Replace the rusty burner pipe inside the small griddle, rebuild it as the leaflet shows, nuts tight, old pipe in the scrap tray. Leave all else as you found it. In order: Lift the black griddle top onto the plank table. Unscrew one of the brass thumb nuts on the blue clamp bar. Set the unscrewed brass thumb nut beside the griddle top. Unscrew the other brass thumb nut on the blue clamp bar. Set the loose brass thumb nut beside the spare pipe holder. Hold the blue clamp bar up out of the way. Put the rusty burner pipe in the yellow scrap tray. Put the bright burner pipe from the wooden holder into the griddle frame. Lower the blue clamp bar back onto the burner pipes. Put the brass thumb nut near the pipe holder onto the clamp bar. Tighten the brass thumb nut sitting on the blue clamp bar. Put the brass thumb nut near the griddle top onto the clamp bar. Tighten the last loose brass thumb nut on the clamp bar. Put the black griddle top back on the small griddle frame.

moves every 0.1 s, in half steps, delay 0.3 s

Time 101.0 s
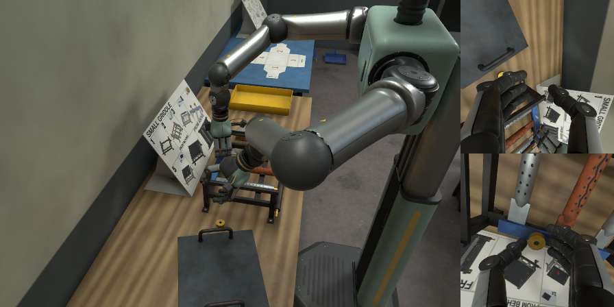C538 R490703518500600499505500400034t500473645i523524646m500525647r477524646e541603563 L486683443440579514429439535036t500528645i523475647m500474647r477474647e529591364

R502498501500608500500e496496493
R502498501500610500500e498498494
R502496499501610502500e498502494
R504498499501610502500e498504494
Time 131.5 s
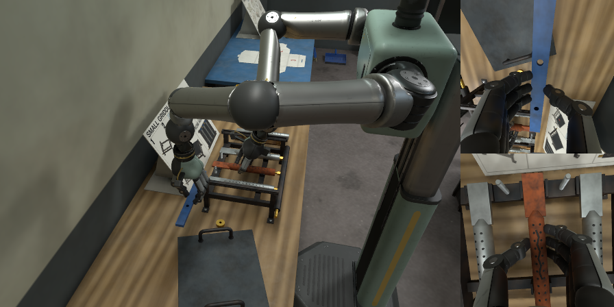C538 R508711502464593509525500597019t500482644i523518646m500519647r477516646e537596552 L469687442507600498403507524017t500519643i523484646m500484646r477485646e513583396

R493482504
R501470502e498476501
R502456501
R502438501
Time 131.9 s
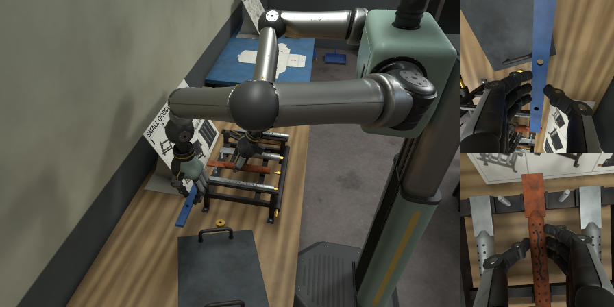C538 R504710503464593509525500597020t500482644i523518646m500519647r477516646e538596553 L469687442507600498403507524017t500519643i523484646m500484646r477485646e513583396

R504418505
R506408515502500499500
R513426546505504496500
R519454580509506495500
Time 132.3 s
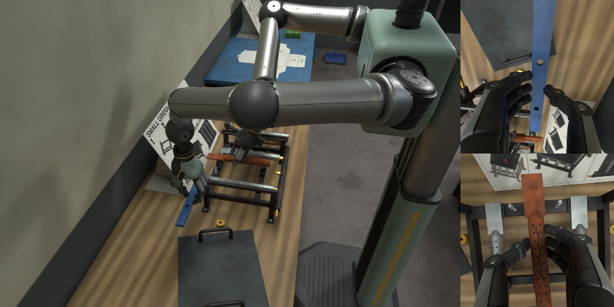C538 R504700503464593509525500597019t500482644i523518646m500519647r477517646e538589554 L469687442507600498403507524017t500519643i523484646m500484646r477485646e513582396

R523478600511506495500
R525492605511506495500
R526498605511508495500e527488557
R526496605511508495500e528488554
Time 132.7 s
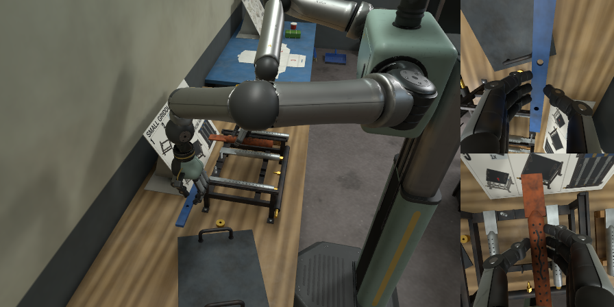C538 R507687515466593514527495596019t500482644i523518646m500519647r477517646e542577562 L469687442507600498403507524017t500519643i523484646m500484646r477485646e513582396

R526496605511506495500t500538476i500475489m500473488e533490557
R526498605511506495500e535494554
R526498605511508495500e537496554
R526498605511508495500e538496551
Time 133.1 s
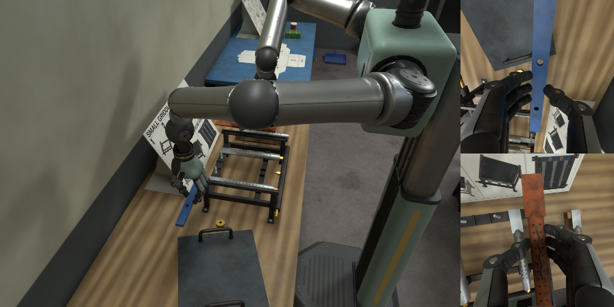C538 R513686541471593524532486594019t500482644i523518646m500519647r477517646e550574579 L469687442507600498403507524017t500519643i523484646m500484646r477485646e513582396

R525498605511506495500e540504551
R524496603511506495500e546518559
R526498605511506495500e551522560
R526500605511506495500e544516545
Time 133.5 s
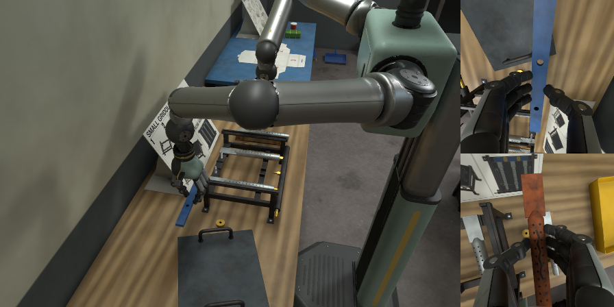C538 R518687561476592532536478591019t500482644i523518646m500519647r477517646e557573588 L469687442507600498403507524017t500519643i523484646m500484646r477485646e513582396

R524502603512508497500e542506538
R523508602512508497500e545522541
R525512601511506495500e545536541
R525516599511506495500e541532534
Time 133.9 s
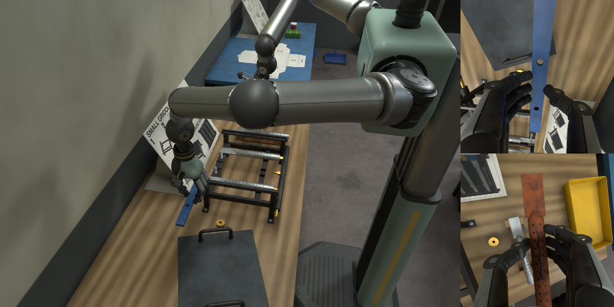C538 R523687588482589541540468586019t500482644i523518646m500519647r477517646e571576602 L469687442507600498403507524017t500519643i523484646m500484646r477485646e513582396

R525522601511506495500e540536530
R525526599511506495500e540550530
R522526598512508497500e539550526
R524528597512508497500e537546520
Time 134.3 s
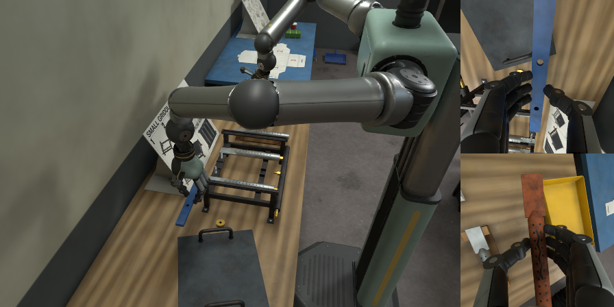C538 R528691608487587548542461582019t500482644i523518646m500519647r477517646e579581609 L469687442507600498403507524017t500519643i523484646m500484646r477485646e513582396

R524528595512506497500e532544518
R522526596512506497500e529540512
R521526594512506497500e526542509
R523524591511506495500
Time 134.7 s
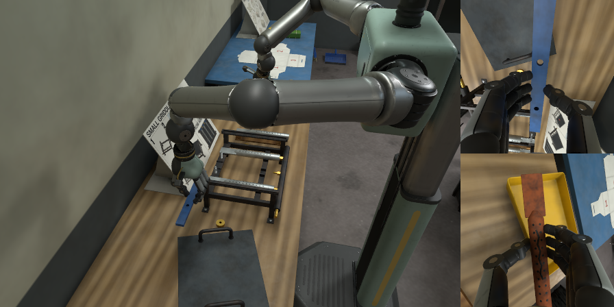C538 R534699633493582557545452575019t500482644i523518646m500519647r477517646e591593616 L469687442506600498403507524017t500519643i523484646m500484646r477485646e513583396

R520522575509504495500
R511514553506502498500
R508506527504502501500
Lt500464480i500527486r500528484
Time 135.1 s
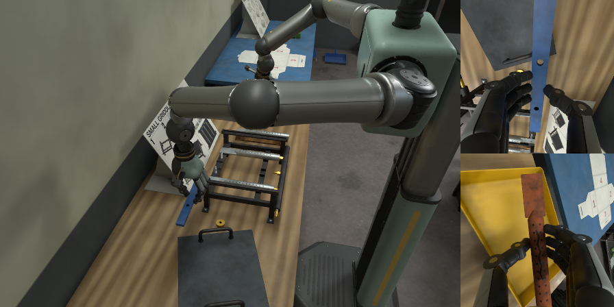C538 R538705653499578563546445569019t500482644i523518646m500519647r477517646e595600618 L469687443506600498403507524017t500519643i523484646m500484646r477485646e513583396

hold
R501494496
hold
hold
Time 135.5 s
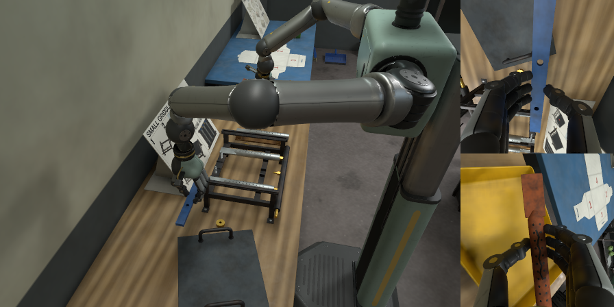C538 R539706657500577564547443568019t500482644i523518646m500519647r477517646e595600618 L469687442506600498403507524017t500520644i523484646m500485646r477485646e513583396

R501496496
R500494494t500537477m500472487r500476489
hold
hold
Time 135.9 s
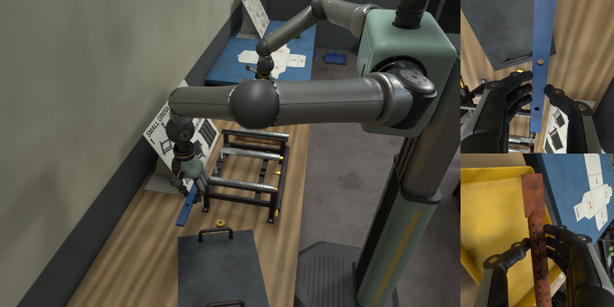C538 R539706657499577564547443568019t500482644i523518646m500519647r477517646e595600618 L469687443507600498403507524017t500520644i523485646m500485646r477486646e513583396

R501496498499500498500
hold
R503508497
R503528497
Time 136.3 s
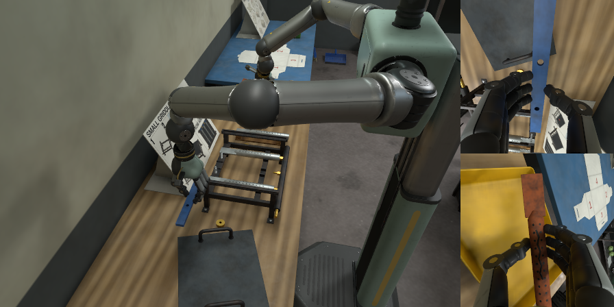C538 R539706656500577564547443568019t500482644i523518646m500519647r477516646e595600618 L469687442507600498403507524017t500520644i523485646m500485646r477486646e513583396

R503550497500498500500
R503564497
R503560497
R501544498
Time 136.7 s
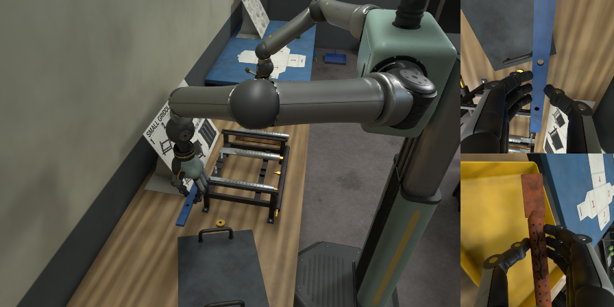C538 R539711656500577564547443568019t500482644i523518646m500519647r477516646e594602617 L469687442506600498403507524017t500520644i523485646m500485646r477486646e513583396

R503528497
R503516497 Lt500463479m500517493r500526486
R503510495
hold
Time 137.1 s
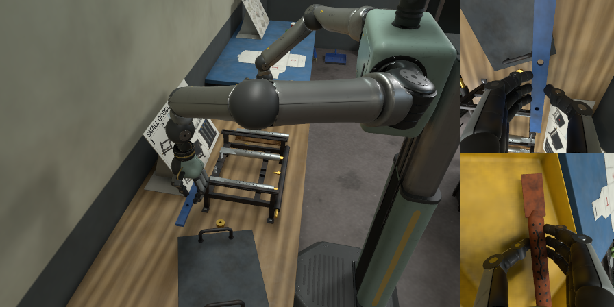C538 R539724656500577564546443568019t500482644i523518646m500519647r477516646e588610614 L469687443507600498403507524017t500520644i523485646m500485646r477486646e513583396

Rt500536479i500474488
hold
hold
R502498499500500500500
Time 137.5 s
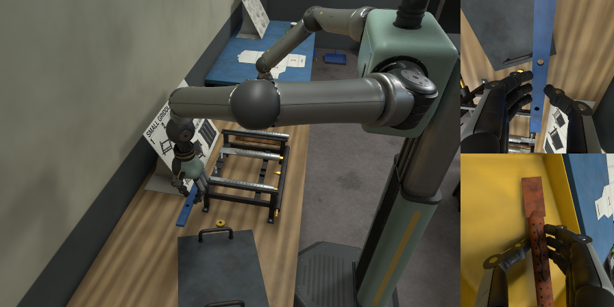C538 R539725656499576565547443568019t500484643i523519646m500520647r477516646e588611613 L469687442506600498403507524017t500520644i523485646m500485646r477486646e513583396

hold
hold
hold
R501496498
hold
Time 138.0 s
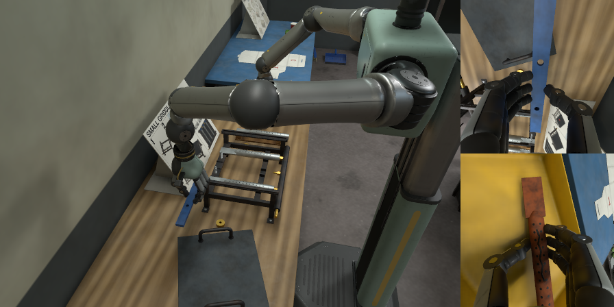C538 R539724656499576564547443568019t500483643i523518646m500520647r477515646e588610614 L469687442507600498403507524017t500520644i523485646m500485646r477486646e513583396

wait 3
R501496498
hold
hold
R502498499t500529485i500479491m500476490r500482492
Rt500512495i500491497m500490497r500493497
Rt500499500i500501500m500500501r500501500
Rm500501500
Rt500499500
Rt500499500i500500499m500500499r500500499
Rt500497500i500501499m500501499r500501499
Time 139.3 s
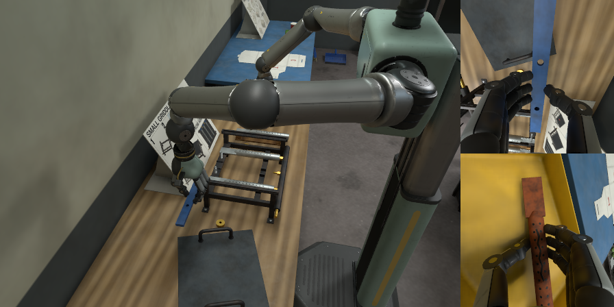C538 R539724656499576565547443568022t500482643i523520647m500522648r477517647e588610614 L469687442506600498403507524017t500520644i523485646m500485646r477486646e513583396

Rt500491501i500505500m500505499r500506499
Rt500488502i500506500m500506499r500509499
Rt500486503i500505501m500504500
Rt500485502i500502500m500501500r500504500
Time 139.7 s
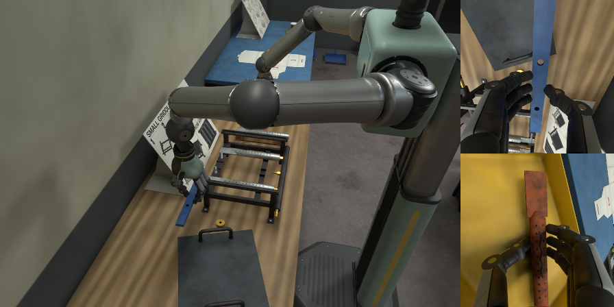C538 R539724656499576564547443568024t500481643i523522646m500523647r477521647e588610614 L469687442507600498403507524017t500520644i523485646m500485646r477486646e513583396

Rt500484503r500500501
R501500498t500483503
R503488497499500498500t500482503
R503472497t500482503
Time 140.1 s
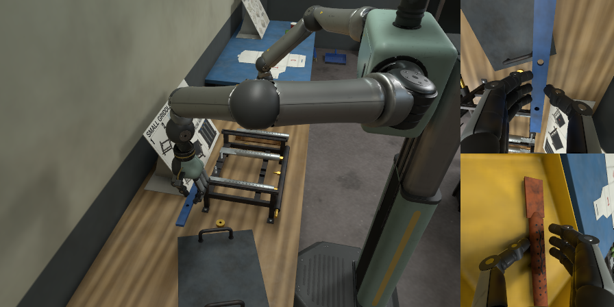C538 R539724656499576565547443568032t500478643i523527647m500528646r477528646e588610614 L470687442506600498403507524017t500520644i523485646m500485646r477486646e513583396

R503446495t500486502
R503422489498498501500t500499501
R500428458493494504500t500508499
R500450429488490510500t500511499
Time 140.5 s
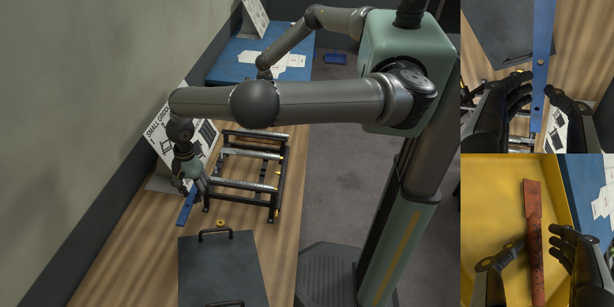C538 R539721656500577564546443568045t500465645i523527646m500528646r477527647e589608615 L469687442507600498403507524017t500520644i523485646m500485646r477486646e513583396

R499476411485488513500
R499490402483488513500
R497498399481486512500
R497500399481486512500
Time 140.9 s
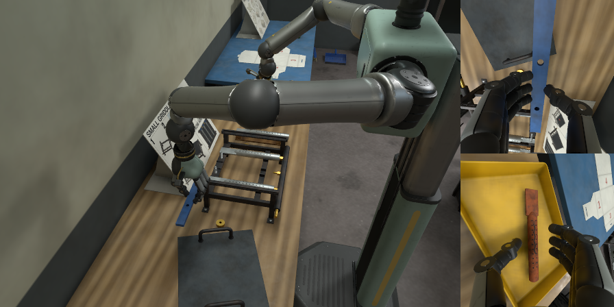C538 R539708648494580560545448573044t500466646i523527646m500528646r477527647e598601619 L470687442507600498403507524017t500520644i523485646m500485646r477486646e513583396

R498498401481486514500
R500498400483486513500t500501500e509496504
R500498400483488513500
R497498399481488514500
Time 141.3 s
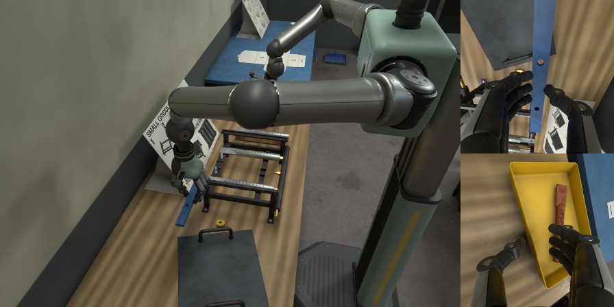C538 R537707626480586548541463583040t500470645i523527646m500528646r477527647e605600620 L469687442507600498403507524017t500520644i523485646m500485646r477486646e513583396

R498500401481486514500
R498500401481486514500
R499498402481486514500
R500498406483486513500
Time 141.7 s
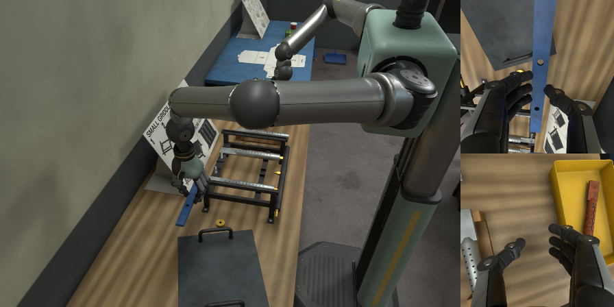C538 R536707604467588534536478591039t500471645i523527646m500528646r477527647e608600621 L469687442507600498403507524017t500520644i523485646m500485646r477486646e513583396

R498498421486488510500
R499498438488492508500e489506497
R500498463492496507500e491500496
R500498487497498503500e497502497
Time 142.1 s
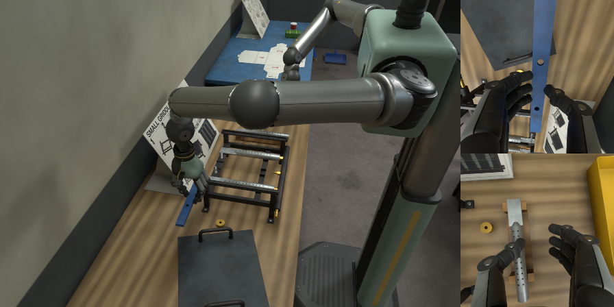C538 R535707582456588519528493596039t500471645i523527646m500528646r477527647e609603621 L469687442507600498403507524017t500520644i523485646m500485646r477486646e513583396

Re500502500
hold
R504500499t500501500i500499500m500499500r500499500
R502514499t500504499r500498499
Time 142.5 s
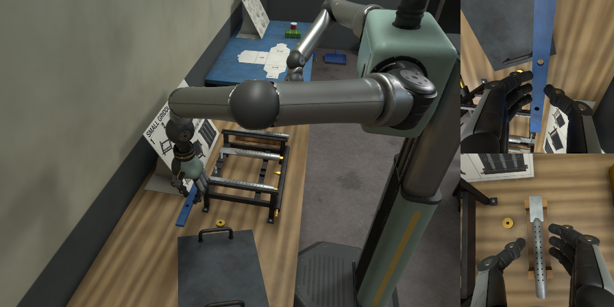C538 R534707574452587512524500597039t500471645i523527646m500528646r477527647e608603621 L469687442507600498403507524017t500520644i523485646m500485646r477486646e513583396

R500530500t500501500r500499500
R500540500m500499500
R499544498501500502500 Lt500462478r500526487
R499538498
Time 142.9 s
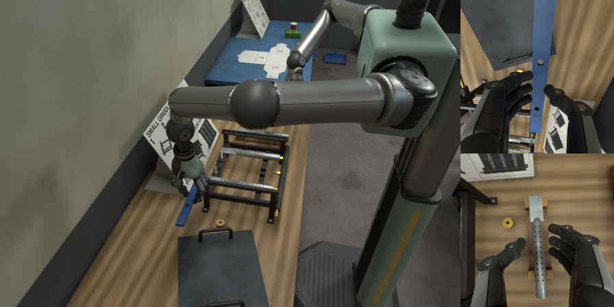C538 R534709574452587512524500597036t500473645i523527646m500527646r477526646e607605620 L469687442506600498403507524017t500520644i523485646m500485646r477486646e513583396

R502530499
R504524499
R502520499
R502512499
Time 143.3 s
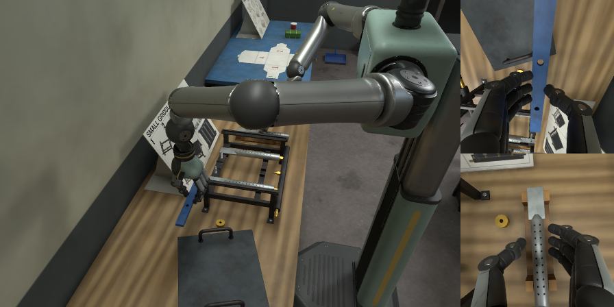C538 R533717574451587512524500597036t500472645i523526646m500526646r477526647e604608619 L469687442507600498403507524017t500520644i523485646m500485646r477486646e513583396

R502504499
hold
hold
Rt500504500i500497500m500497500r500496500
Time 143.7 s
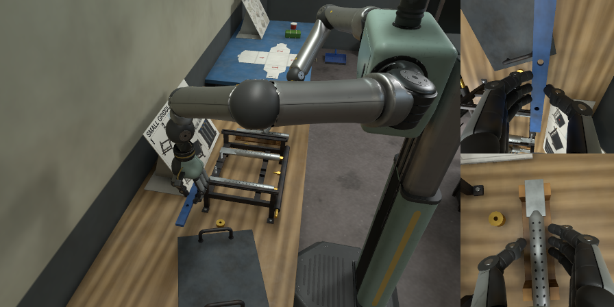C538 R534722574451586512524500597036t500472645i523526646m500526646r477526647e603611619 L469687442507600498403507524017t500520644i523485646m500485646r477486646e513583396

Rt500507500i500494500m500494500r500493500
Rt500510500i500491500m500491500r500490500
Rt500505500i500490500m500490500r500495500
Rt500506500i500495500m500501500r500494500
Rt500507498i500498499m500497499r500497499
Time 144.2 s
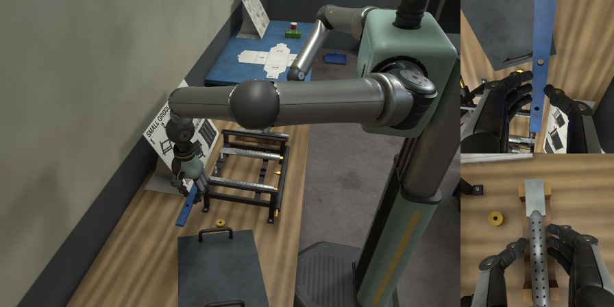C538 R534722574451586512524500597031t500475645i523524646m500524646r477523647e603611619 L469687442507600498403507524017t500520644i523485646m500485646r477486646e513583396

Rt500524489i500490496m500488495r500489495
Rt500536478i500481492m500478492r500482492
R502490499t500539475i500478491m500476490r500480491
R502474499t500539474i500477490m500474490r500479491
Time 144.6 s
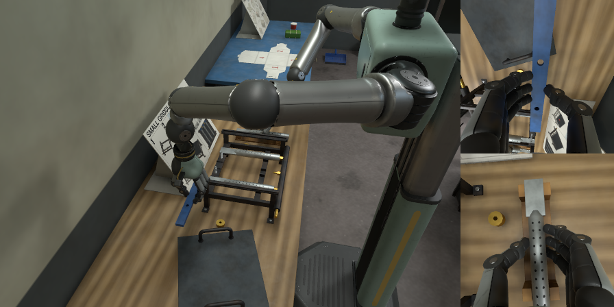C538 R534722574451586512524500597024t500480646i523519647m500521647r477516647e603611619 L469687442507600498403507524017t500520644i523485646m500485646r477486646e513583396

R502454499i500476490m500474489
R502434499i500476489e513466509
R504416499t500537476m500472488
R501402498
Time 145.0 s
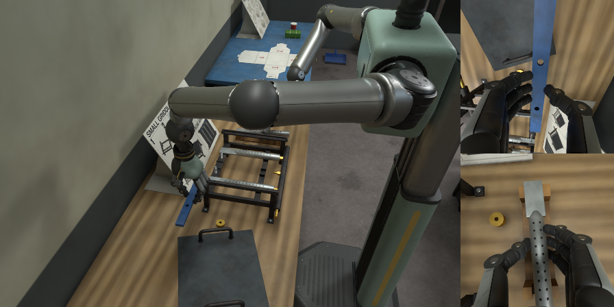C538 R533719574451586512524500597019t500484643i523518646m500521647r477513646e605608619 L469687442507600498403507524017t500520644i523485646m500485646r477486646e513583396

R496400487
R488408466
R479428444
R469454424e370472461
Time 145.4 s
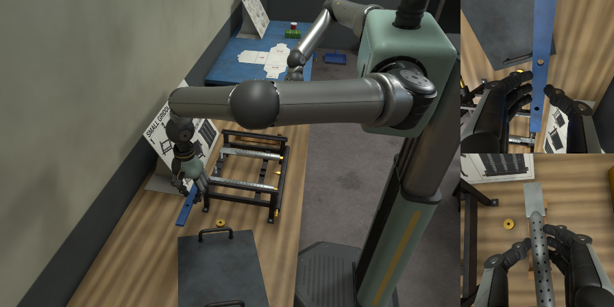C538 R533700574451586512524500597019t500484643i523518646m500521647r477513646e609600621 L469687442507600498403507524017t500520644i523485646m500485646r477486646e513583396

R465476408e347476440
R463490402e346482422
R465496400
R465496402
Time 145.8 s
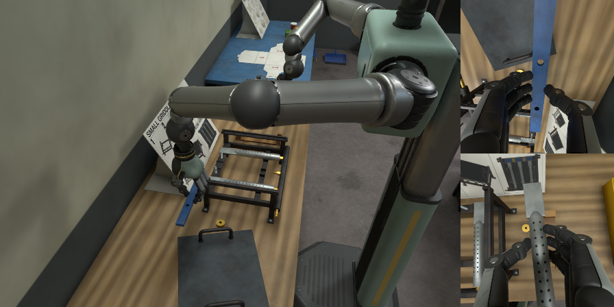C538 R528688560451586511524501597019t500484643i523518646m500521647r477513646e585595614 L469687442507600498403507524017t500520644i523485646m500485646r477486646e513583396

R465496402e387476391
R468496403e401462383
R466496404e417462379
R466498404e437466383
